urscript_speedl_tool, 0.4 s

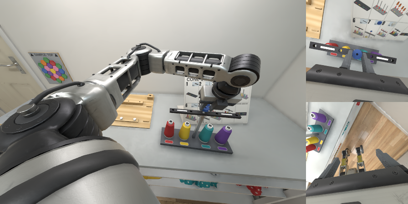R 353 160 15, 0 100 0, 65 0 -76, 110. L 225 283 323, 6 91 41, 99 0 -14, 28. Base. Head 49 38. Camera 524, 0 62 79, 100 0 0

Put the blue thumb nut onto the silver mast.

speedl(in_tool([0.000, 0.000, 0.000, 0.00, 0.00, 0.00]), a=5) # right
rq_move(0) # right
speedl(in_tool([-0.005, -0.002, 0.012, -0.28, 0.00, 0.61]), a=5) # left
rq_move(255) # left
set_base([0.000, 0.000, 0.000])
set_head([0.00, 0.00])
